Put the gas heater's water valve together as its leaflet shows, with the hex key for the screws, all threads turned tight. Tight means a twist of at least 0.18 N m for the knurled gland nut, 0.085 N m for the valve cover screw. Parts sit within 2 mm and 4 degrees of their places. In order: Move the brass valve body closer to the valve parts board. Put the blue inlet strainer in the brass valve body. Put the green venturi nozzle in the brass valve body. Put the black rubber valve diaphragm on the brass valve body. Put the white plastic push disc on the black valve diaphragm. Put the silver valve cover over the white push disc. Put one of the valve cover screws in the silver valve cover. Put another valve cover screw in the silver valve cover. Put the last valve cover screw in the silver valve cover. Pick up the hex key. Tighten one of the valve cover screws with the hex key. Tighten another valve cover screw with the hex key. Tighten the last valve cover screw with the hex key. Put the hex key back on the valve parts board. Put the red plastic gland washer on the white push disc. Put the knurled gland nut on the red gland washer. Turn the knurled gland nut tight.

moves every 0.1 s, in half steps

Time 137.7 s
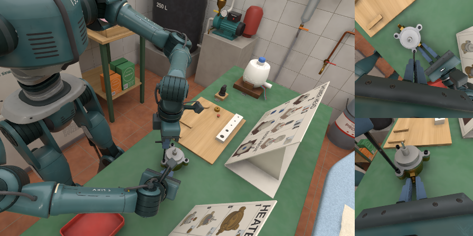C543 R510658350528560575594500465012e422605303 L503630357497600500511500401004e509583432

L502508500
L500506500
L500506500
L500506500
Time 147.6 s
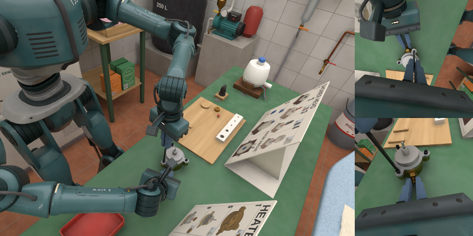C543 R510658350528560575594500465012e422605303 L503630357499600501420499560004e511572431

L500500500500380500500
L498500500500380500500
L498500500500378500500
L498500500500378500500
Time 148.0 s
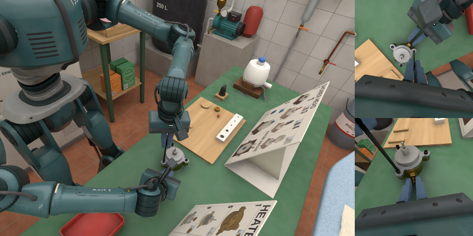C543 R510658350528560575594500465012e422605303 L503630357498600501403498477004e511575431

L500500498500378500500
L500500498500378500500
L500500500500378500500
L500500500500380500500
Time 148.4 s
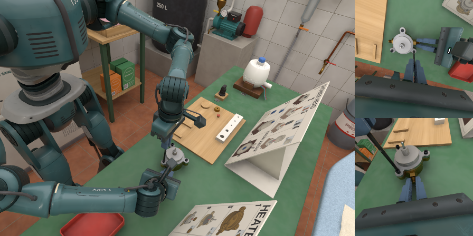C543 R510658350528560575594500465012e422605303 L503630357497600500457499410004e510578432

L500500500500380500500
L500502498500378500500
L500500498500378500500
L500502500500378500500
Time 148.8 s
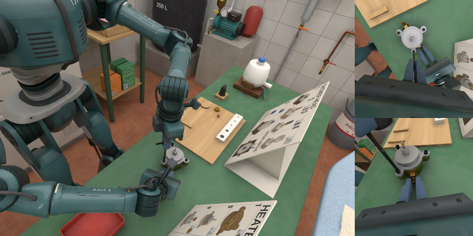C543 R510658350528560575594500465012e422605303 L503630356497600499542500409004e509581432

L500504500500386500500
L500508500500428500500
L500508500500472502500
L500508500
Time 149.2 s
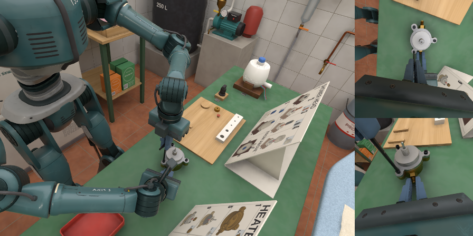C543 R510658350528560575594500465012e422605303 L503631357498600498583501444004e508584432

L500506500500500500500
hold
hold
hold
L500500500500548500500
